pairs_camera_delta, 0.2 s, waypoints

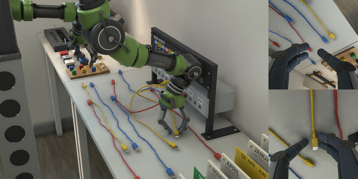R 146 143 1321, 14 93 34, 99 -13 -5, 20, tips 0 -19 146, 12 18 147, -12 18 147. L -196 -126 1598, 27 80 54, -85 -7 53, 18, tips 0 18 146, 12 -17 146, -12 -17 147. Base. Camera 1527, -3 -90 -43

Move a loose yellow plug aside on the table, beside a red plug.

R: position x=-7 y=+2 z=-2 rotation rx=+0.0 ry=-0.6 rz=+1.3 grip=+1 thumb thumb_x=+0 thumb_y=+0 thumb_z=+0 index index_x=+0 index_y=+0 index_z=+0 middle middle_x=+0 middle_y=-1 middle_z=+0 | L: position x=+0 y=+0 z=+0 grip=-1 thumb thumb_x=+0 thumb_y=+1 thumb_z=+0 index index_x=+0 index_y=+0 index_z=+0 middle middle_x=+0 middle_y=+0 middle_z=+0 | base forward=+0 left=+0 turn_left=+0.0
